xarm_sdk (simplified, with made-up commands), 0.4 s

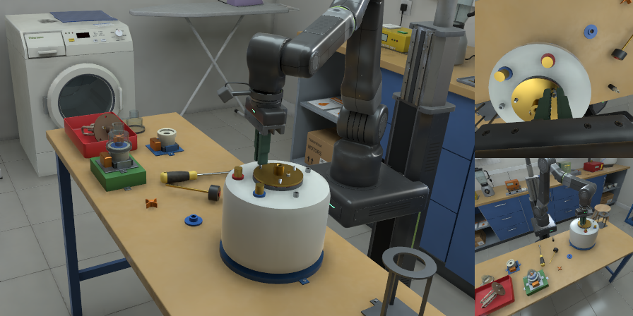R 509 232 225, 0 0 -100, -10 -100 0, 9. Camera 1012 1150 698, -40 -82 -42, -91 42 5
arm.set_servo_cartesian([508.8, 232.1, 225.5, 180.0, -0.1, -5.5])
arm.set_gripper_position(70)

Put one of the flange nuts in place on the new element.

arm.set_servo_cartesian([508.5, 232.2, 219.8, 179.9, -0.1, -5.5])
arm.set_gripper_position(1)
